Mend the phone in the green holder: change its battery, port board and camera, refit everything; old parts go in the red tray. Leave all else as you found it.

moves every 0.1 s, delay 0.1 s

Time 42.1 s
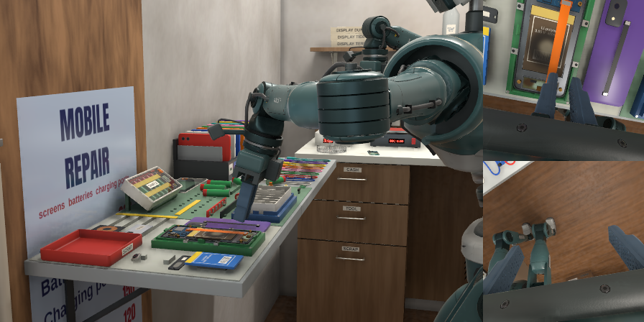C510 R589537660499600500550500587110e658510671 L499573508474596507527501596017e536515434

L499504496
hold
hold
L500505500
L500510500
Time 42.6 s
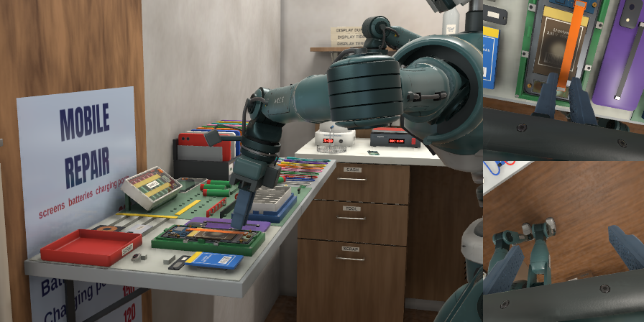C510 R589537660499600500550500587110e658510671 L499575506474596507527500596017e538512433

L500510500500500499500
L500506500
hold
hold
L500502500500500500491
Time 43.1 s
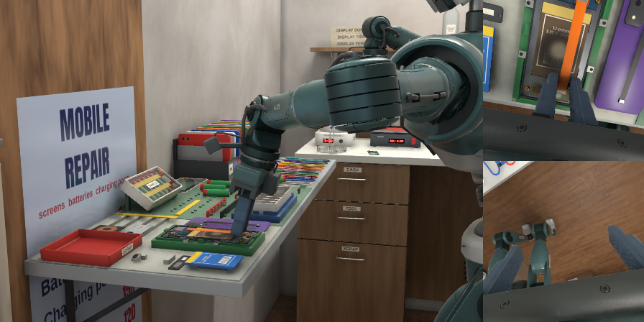C510 R589537660499600500550500587110e658509671 L499578506475597507527500596017e537513433

hold
hold
hold
L500500500
L500496500
L500492500
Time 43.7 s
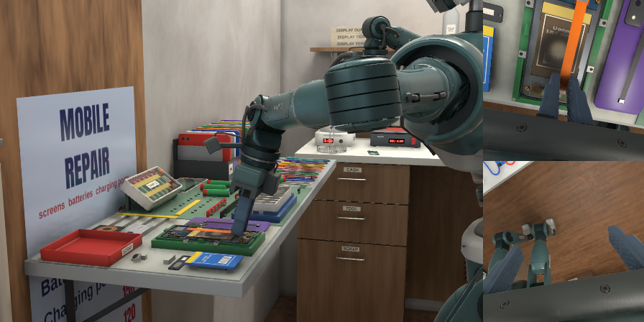C510 R589537660499600500550500587110e658510671 L499578506475597507527500596011e537513433

L500488500
L501491500
L500496500
hold
hold
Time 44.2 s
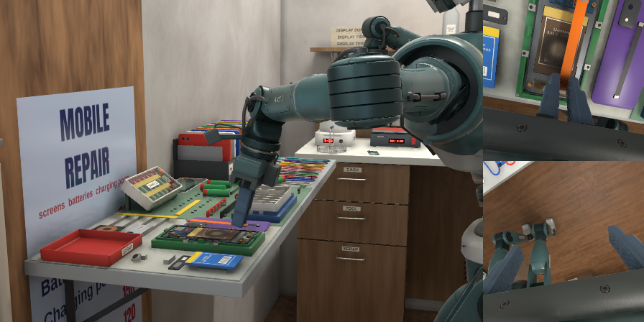C510 R589537660499600500550500587110e658510671 L499574506475597507527500596011e538512433

hold
L500496500
L501492502
L503488511
L506486522
L509490533
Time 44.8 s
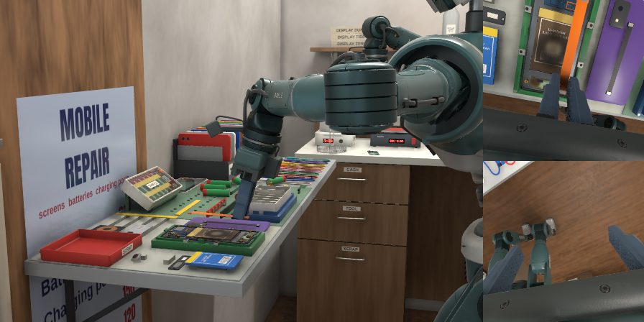C510 R589537660499600500550500587110e658510671 L500570509475597507527500596011e537513433

L511496541
L512502544e465546544
L512507542
L510512532
L506516521
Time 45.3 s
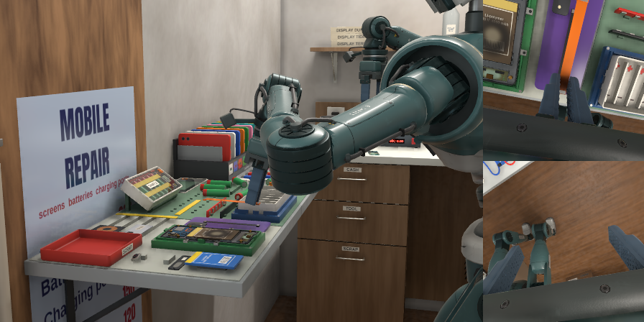C510 R589537660500600500550500587110e658510671 L505570530475597506527501596011e520536452

L503517510
L501516503
L500515500
L500514499
L500510500
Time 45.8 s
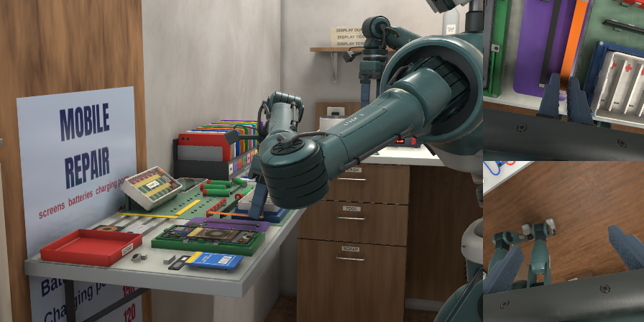C510 R589537660499600500550500587110e658510671 L506579534475596507527501596011e519542457

L500506500
L500503500
hold
hold
L500500500
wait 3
